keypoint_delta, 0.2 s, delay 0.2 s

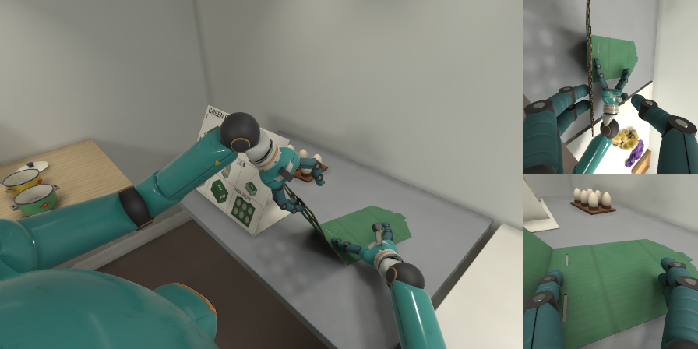R 244 622 636, -8 35 93, 98 -12 13, 126, tips 0 -75 146, 12 74 147, -12 74 147. L 80 413 565, 56 78 26, 72 -62 32, 55, tips 0 36 146, 12 -36 147, -12 -35 147. Base. Camera 644, -3 54 84, 100 6 0

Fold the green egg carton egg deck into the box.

R494469483500501500500498500t500497499i500500500m500500500 L445549477496503497502497500t500500500i500500500m500500500
